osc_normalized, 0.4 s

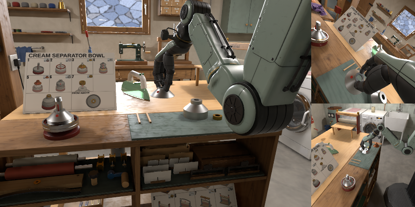R 568 -123 1037, -1 -1 -100, 99 -10 -1, 33, tips 29 37 150, 31 87 151, 5 91 150, -16 92 146. Camera -19 345 1199, 77 -56 -30, -58 -81 2

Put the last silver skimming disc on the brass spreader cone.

[0.301, 0.512, 0.030, 0.000, 0.000, 0.367, 0.68, 0.000, 0.000, 0.000, 0.000, 0.000, 0.000, 0.000, 0.000, 0.000, 0.000, 0.000, 0.000]
